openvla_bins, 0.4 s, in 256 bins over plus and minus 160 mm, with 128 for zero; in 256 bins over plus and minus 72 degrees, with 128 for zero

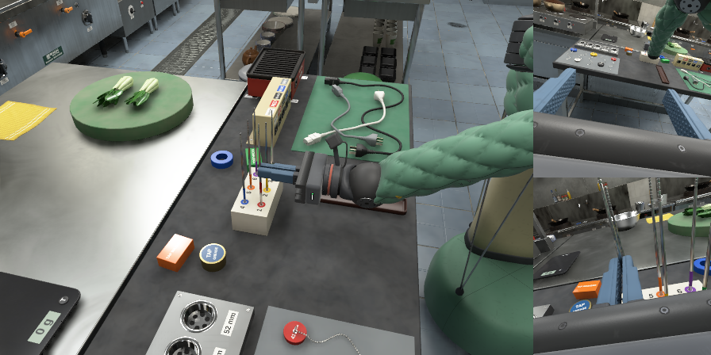R -4 -14 841, -97 -14 19, 24 -62 75, 4. L 818 124 391, -97 -5 25, 23 -61 76, 110. Camera 677, -1 -77 -63

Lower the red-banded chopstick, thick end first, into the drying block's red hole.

128 133 133 128 128 128 0 128 128 128 128 128 128 255
